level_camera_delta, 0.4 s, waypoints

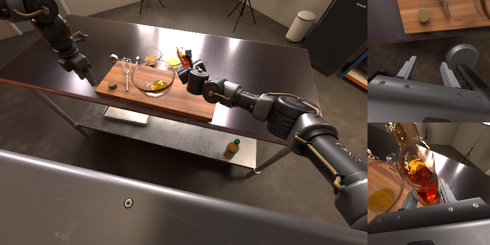R 19 503 616, -15 38 91, 87 -38 30, 47. L -398 477 494, 0 100 0, 83 0 -56, 60. Camera 669, 0 86 52, 100 0 0

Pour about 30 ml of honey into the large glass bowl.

R526528468493511539493 L500500499
